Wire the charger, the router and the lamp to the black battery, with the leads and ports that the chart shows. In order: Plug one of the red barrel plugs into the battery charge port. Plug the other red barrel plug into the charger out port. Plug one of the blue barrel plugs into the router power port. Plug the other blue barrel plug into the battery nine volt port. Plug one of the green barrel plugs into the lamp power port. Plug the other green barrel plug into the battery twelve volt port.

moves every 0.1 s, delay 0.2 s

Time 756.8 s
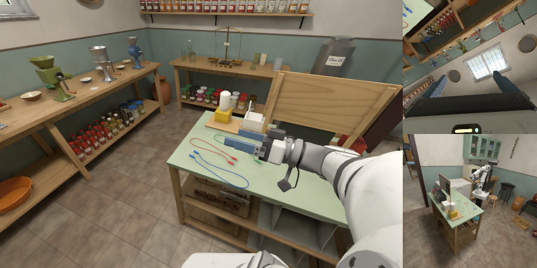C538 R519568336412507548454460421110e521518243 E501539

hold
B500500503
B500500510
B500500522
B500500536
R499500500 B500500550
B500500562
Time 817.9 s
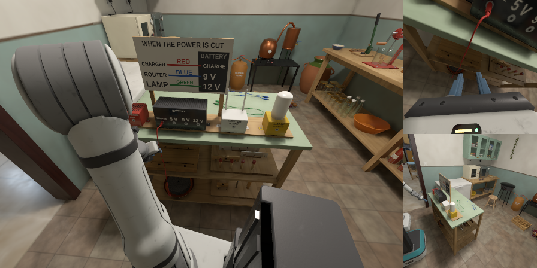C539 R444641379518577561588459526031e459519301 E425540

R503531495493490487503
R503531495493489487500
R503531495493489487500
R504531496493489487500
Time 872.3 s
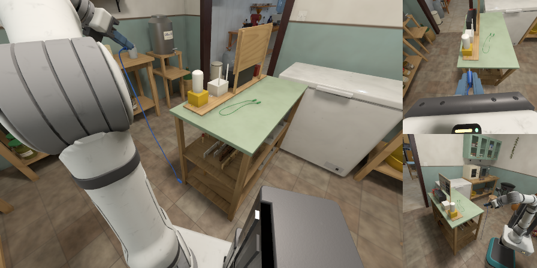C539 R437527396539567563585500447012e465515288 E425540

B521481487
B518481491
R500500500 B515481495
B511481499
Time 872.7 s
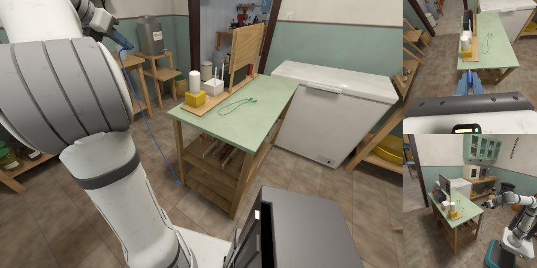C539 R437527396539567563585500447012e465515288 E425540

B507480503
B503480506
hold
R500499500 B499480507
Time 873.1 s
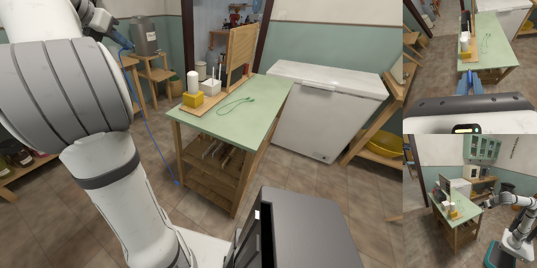C539 R437527396539567563585500447012e466515287 E425540

B500480504
B501480502
B503480500
B506480497
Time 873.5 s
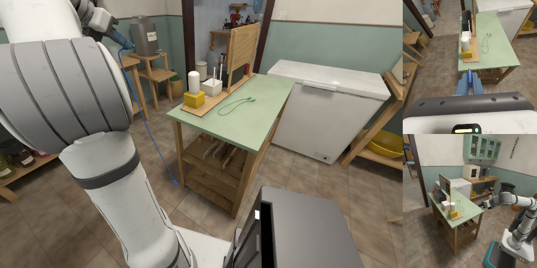C539 R436527396539567563585500447012e466515287 E425540

B508480497
B510481499
B512481501
B515481501
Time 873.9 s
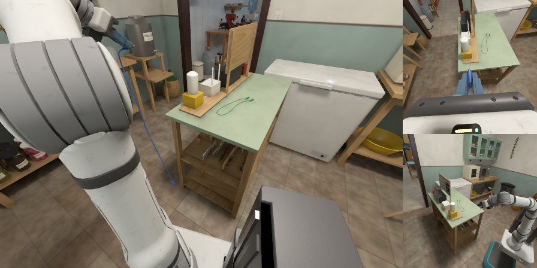C539 R436527396539567563585500447012e465515288 E425540

B517481500
B518481498
B520481495
B523481494
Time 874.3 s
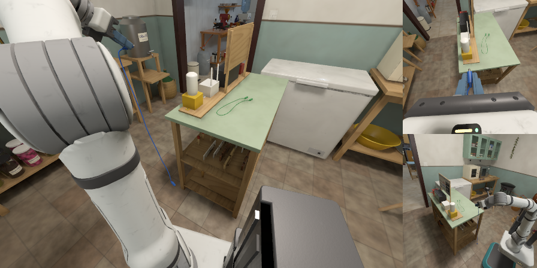C539 R436527396539567563585500447012e465515288 E425540

B525481492
B527482491
B529482488
B531482487
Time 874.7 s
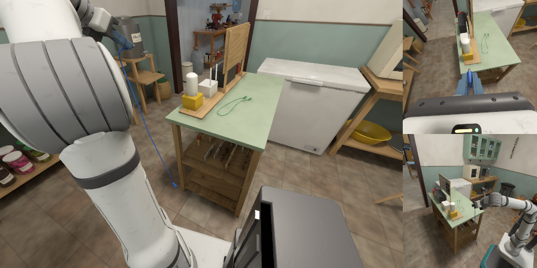C539 R436527396539567563585500447012e464515288 E425540

B533482485
R500500500 B534482483
B536482482
B538482479
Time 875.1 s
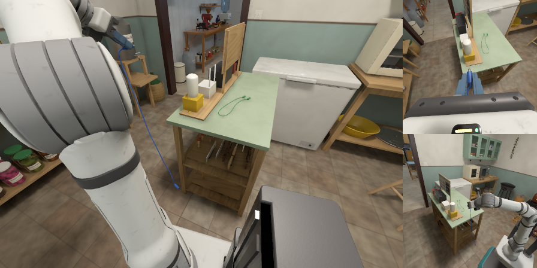C539 R436527396539567563585500447012e464515288 E425540

B540482478
B541482477
B543482475
B545482474
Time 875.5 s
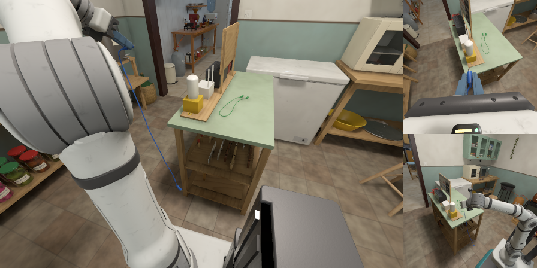C539 R436527396539567563585500447012e464515288 E425540

B547482472
B549482471
R501500500 B550482469
B552482468
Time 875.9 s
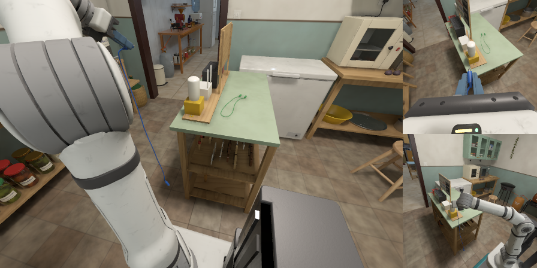C539 R436527396539567563585500447012e464515288 E425540

B553482466
B554482465
B556482464
B558481463
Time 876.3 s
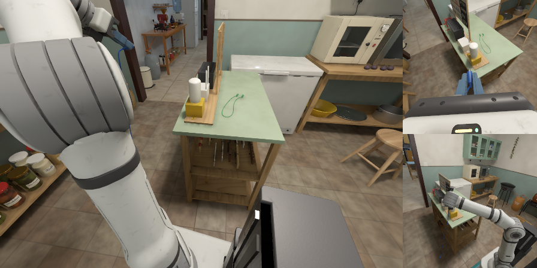C539 R437527396539567563585500447012e464515288 E425540

B559482463
B559481461
B561481461
B561481460
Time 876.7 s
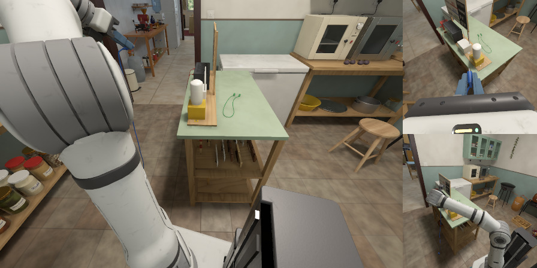C539 R437527396539567563585500447012e463515288 E425540

B562481461
B564480459
B565479457
B565480457
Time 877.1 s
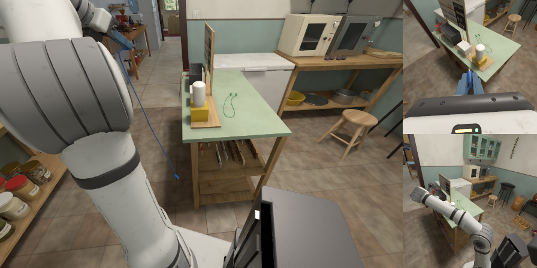C539 R437527396539567563585500447012e466515287 E425540

B566479458
B567478458
B567479458
B568479459
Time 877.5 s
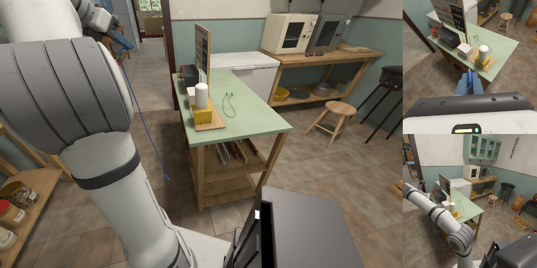C539 R437527396539567563585500447012e463515288 E425540

B567479461
B566479460
B566479460
B565478459
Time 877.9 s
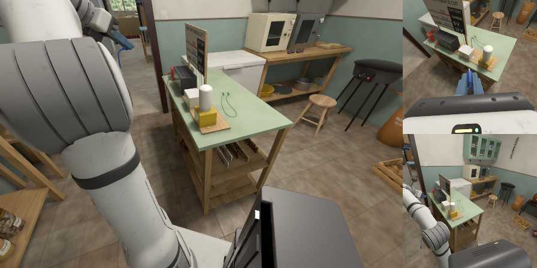C539 R437527396539567563585500447012e463515288 E425540

B564479459
B563478461
B563477461
B562477460
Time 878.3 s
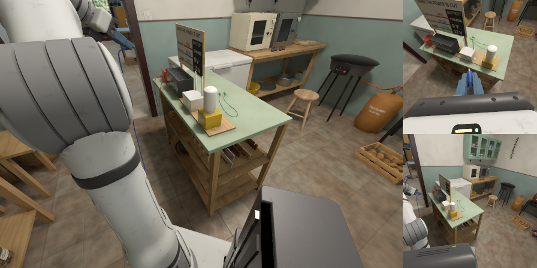C539 R437527396539567563585500447012e466515287 E425540

B561477460
B560476460
B559476462
B558476462
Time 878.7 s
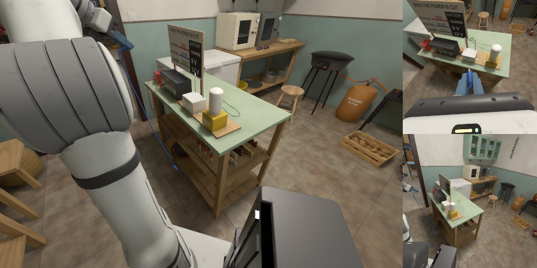C539 R437527396539567563585500447012e463515288 E425540

B556475464
B555475465
B553475466
B552474467
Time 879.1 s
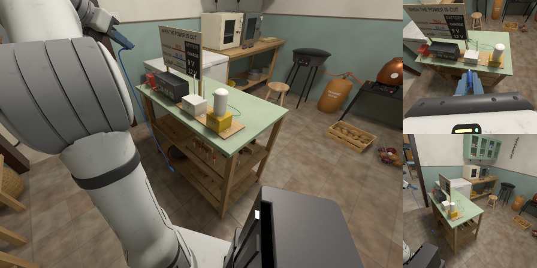C539 R437527396539567563585500447012e464515288 E425540

B551474468
B549474469
B547474471
B545474472
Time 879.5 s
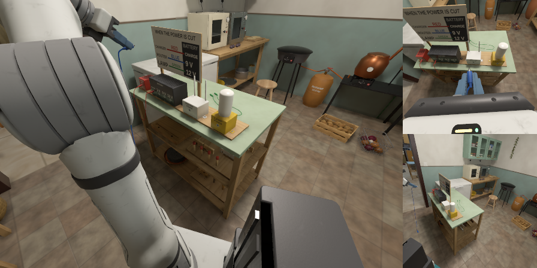C539 R437527396539567563585500447012e464515288 E425540

B544473474
B542473475
B540473476
B538473478
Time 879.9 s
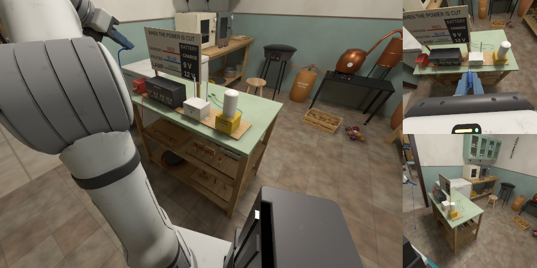C539 R437527396539567563585500447012e466515287 E425540

B536473479
B534472481
B532472482
B530472485
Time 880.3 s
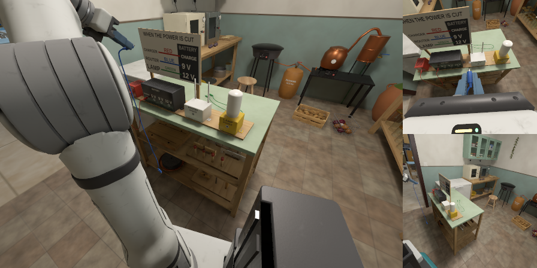C539 R437527396539567563585500447012e465515288 E425540

B528472487
B525472488
B523472491
R500500500 B521472493
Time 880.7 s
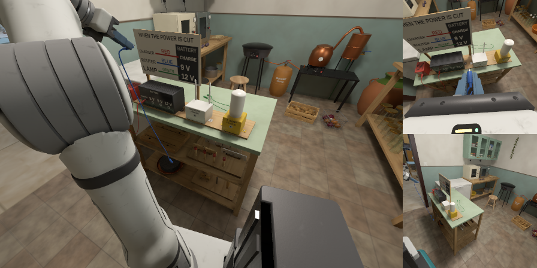C539 R437527396539567563585500447012e466515287 E425540

B519471495
B517471497
B514471499
B512471502
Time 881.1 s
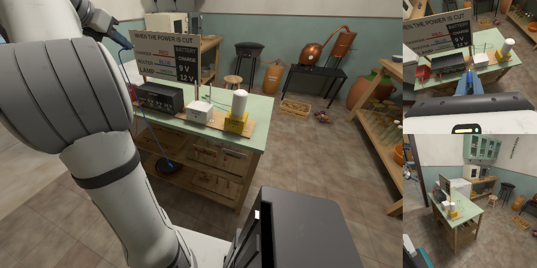C539 R436527396539567563585500447012e465515288 E425540

B510471504
B507471506
B505471508
R501499499 B503471509
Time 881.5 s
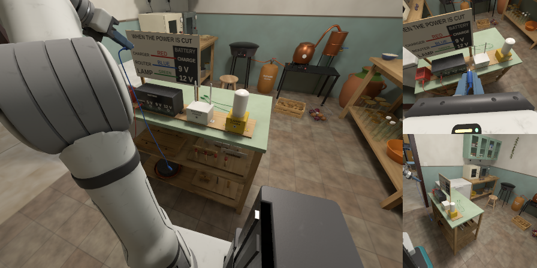C539 R436527396539567563585500447012e466515287 E425540

B501471510
hold
hold
hold
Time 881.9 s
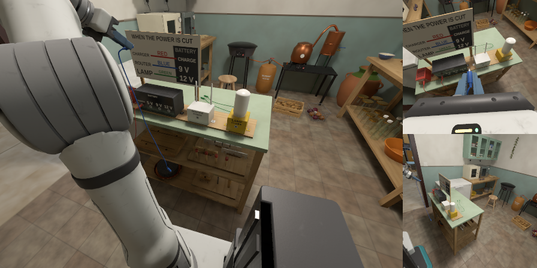C539 R436527396539567563585500447012e466515287 E425540

hold
hold
B500500500
hold
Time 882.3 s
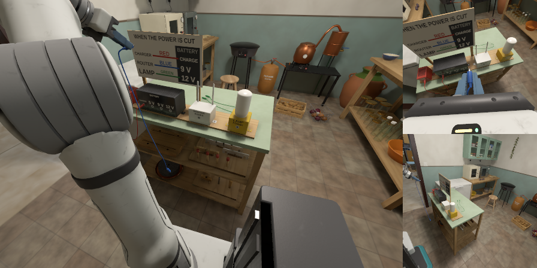C539 R436527396539567563585500447012e466515287 E425540

hold
R509509502500500499500
R516521503500499497500
R521534505501498495500
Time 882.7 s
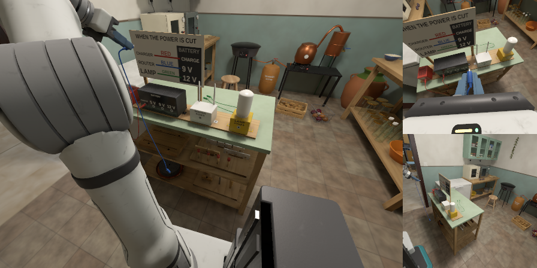C539 R436527396539567563585500447012e466515287 E425540

R525541506501497495500
R527545507500496496500
R527546507500496497500
R527546507500497497500
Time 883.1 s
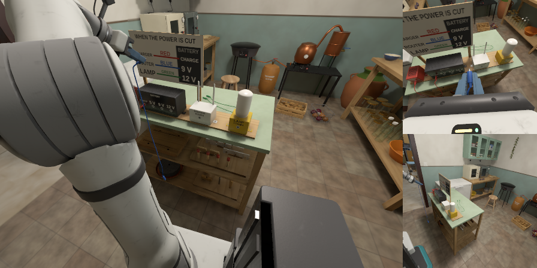C539 R447543399541563565587495450012e472514281 E425540

R527546508499497498500
R526547509499497499500
R526547509499497500500
R526547511498497501500
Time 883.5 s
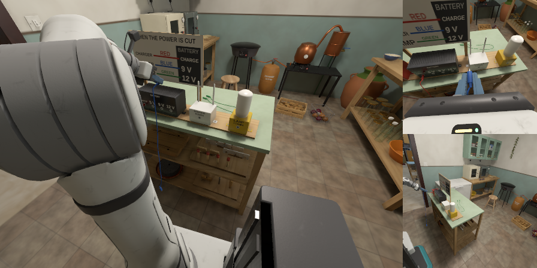C539 R459564402540562567589491455012e474514279 E425540

R526547512498497502500
R525547513498497503500
R524546515498497504500
R523544518498498505500
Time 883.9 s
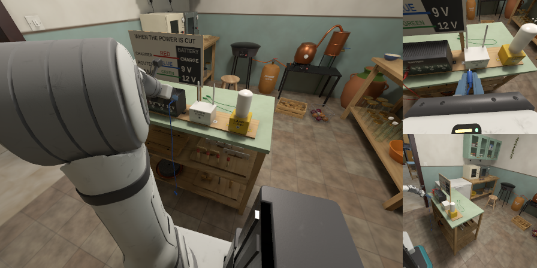C539 R470585407536565567591492459012e473514285 E425540

R521541520498498505500
R515532518499498504500
R510521515500498503500
R505509508500499502500
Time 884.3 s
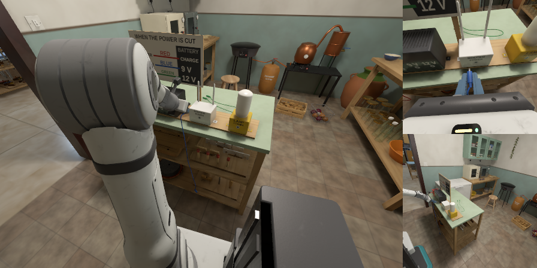C539 R479604415529569566593498462012e473517297 E425540

hold
hold
hold
hold
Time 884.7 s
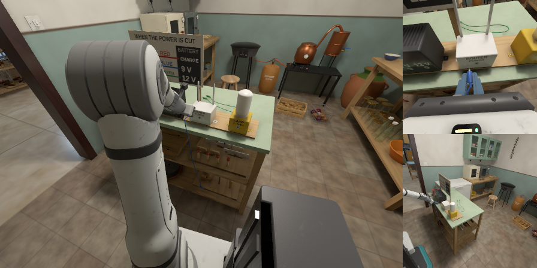C539 R481607418526570566593500463012e473517300 E425540

hold
hold
hold
hold
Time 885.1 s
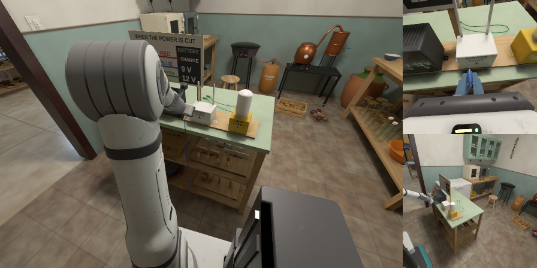C539 R481607418526570566593500463012e473517300 E425540

R505509502
R510518504
R514523505
R514523505501501500500
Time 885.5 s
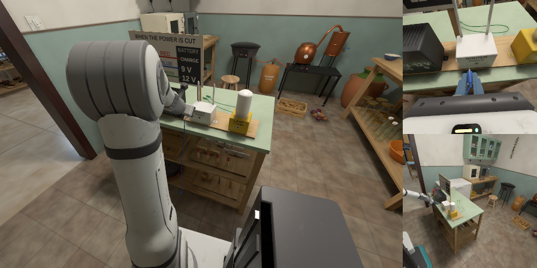C539 R482610419526570566593500463012e474518303 E425540

R512520506
R510515507
R508509508
R506505509
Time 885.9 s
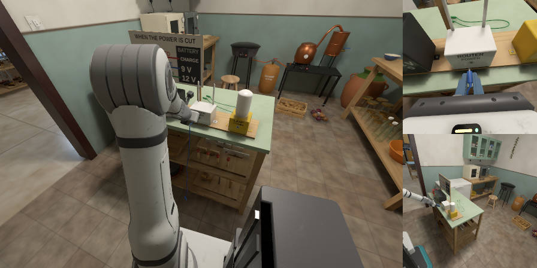C539 R488619421527570566593500462012e475521310 E425540

R504502509
R503501507
R502501506
R502500506
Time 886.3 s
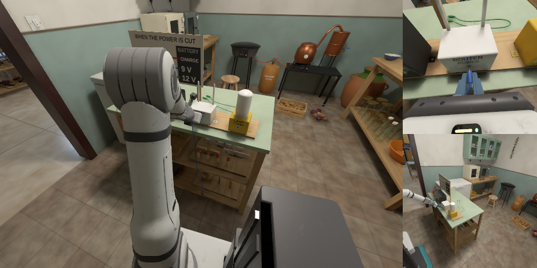C539 R490621425527570566593500462012e476522314 E425540

R503500507
R503500509
R504500510
R505500512
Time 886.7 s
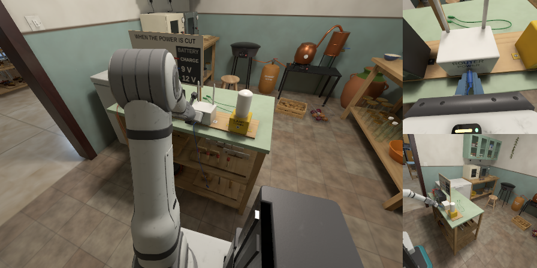C539 R491622428527570566593500462012e476523316 E425540

hold
hold
hold
hold
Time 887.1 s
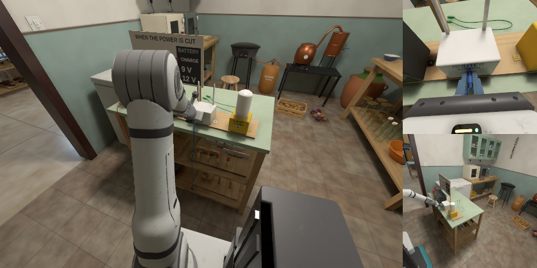C539 R492622429526570566593500462012e476523317 E425540

R502500506
R501500503
R500500500
R499500498
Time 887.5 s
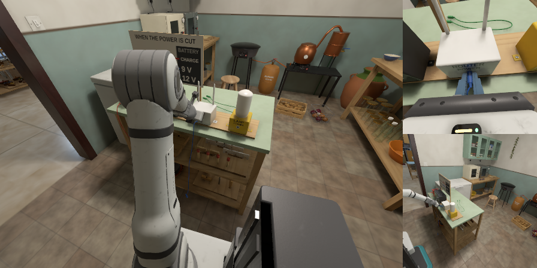C539 R492622429527570566593500462012e476523317 E425540

R498500497
hold
hold
hold
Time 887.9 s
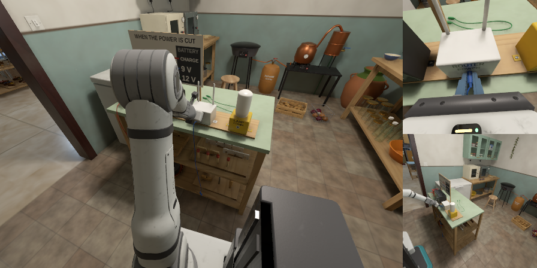C539 R491622428527569567593500462012e476523316 E425540

hold
hold
hold
hold
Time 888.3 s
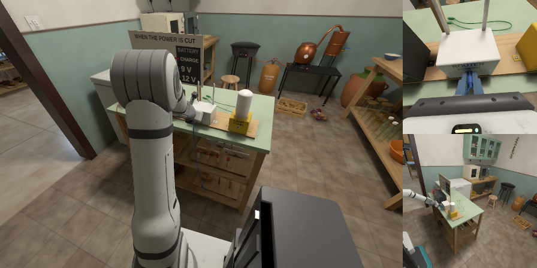C539 R491622428527569567593500462012e476523316 E425540

hold
hold
hold
hold
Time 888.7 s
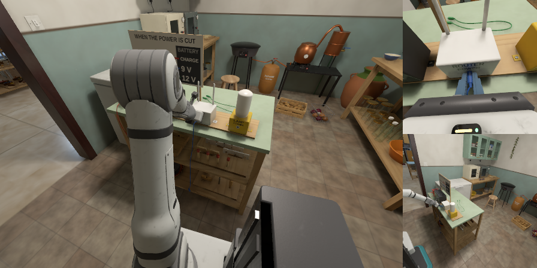C539 R491622428527569567593500462012e476523316 E425540

hold
hold
hold
hold
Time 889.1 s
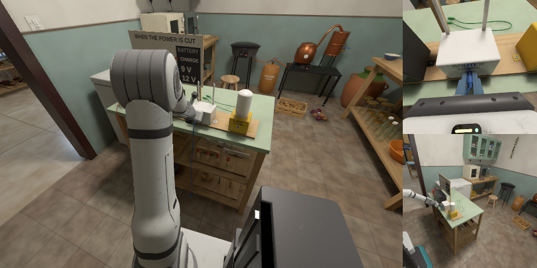C539 R491622428527569567593500462012e476523316 E425540

hold
R498499497500500500516
hold
hold
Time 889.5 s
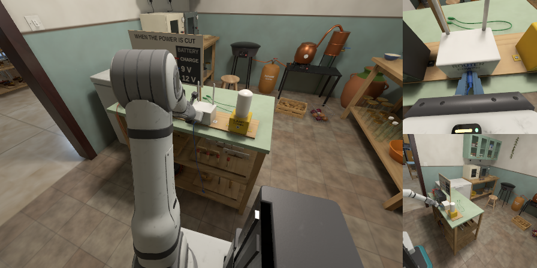C539 R491622428527569567593500462012e476523316 E425540

R499499498
hold
R500501500
hold
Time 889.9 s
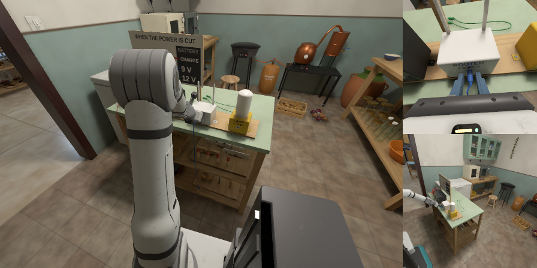C539 R491621428527569567593500462028e476523315 E425540

R498495494
R494487487
R490484478
R487488470
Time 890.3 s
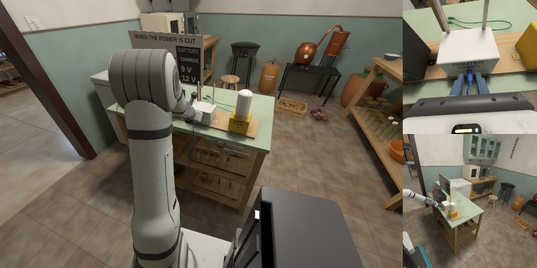C539 R491620426527569567593500462028e475521312 E425540

R484495462499499499500
R480502455498498498500
R481512457495496496500
R485523463492493492500
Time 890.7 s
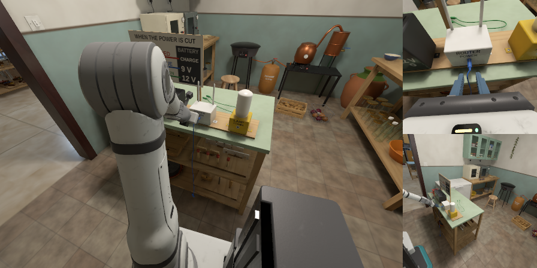C539 R485616412527569567593499463028e474517298 E425540

R491531474490491489500
R496533483488490488503
R499534489488490489500
R500535491488490489500
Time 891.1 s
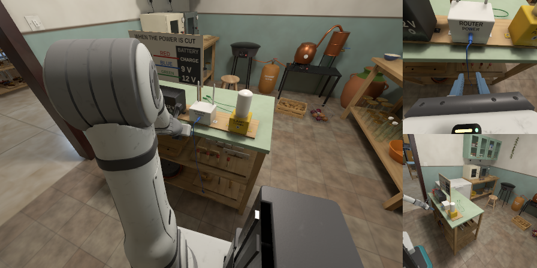C539 R479626397529573562595483475028e472517298 E425540

R500535492489490489500
R500534492489490489500
R501534492488490489500
R501534493488490490500
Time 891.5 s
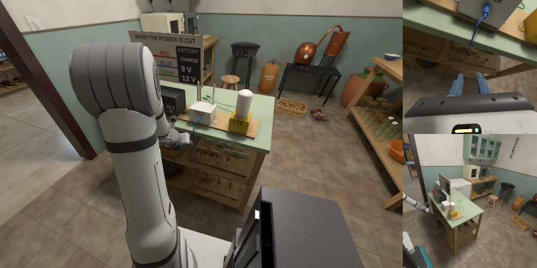C539 R479641393533578554593464494031e469520309 E425540

R502534494489489490503
R502535494489489490500
R502535494489489490500
R502535495489489491504
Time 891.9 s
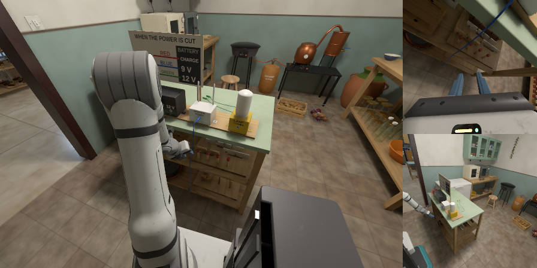C539 R480656390538580546585450517031e466527323 E425540

R502535495489488491500
R502536495489488491500
R502536495489488491500
R502536495489488491500
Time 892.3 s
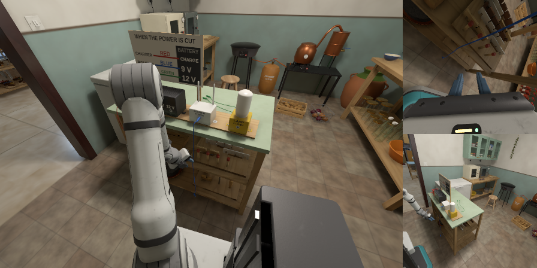C539 R481671387542581540572443540035e463537336 E425540

R503537496489488492500
R503538496489487492503
R503538496489487492500
R502539497490487492500
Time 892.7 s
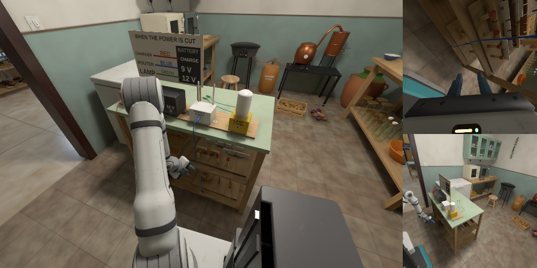C539 R483688385546582534555443561038e459550349 E425540

R503540497490486493500
R503541496490486493500
R503542497491486493500
R503543498491485493503
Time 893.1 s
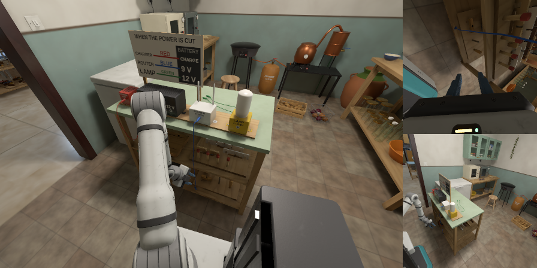C539 R484705384549581531533449579038e457567360 E425540

R503544498491485494500
R503545498491485494504
R504546498492484494500
R504547498493484494500
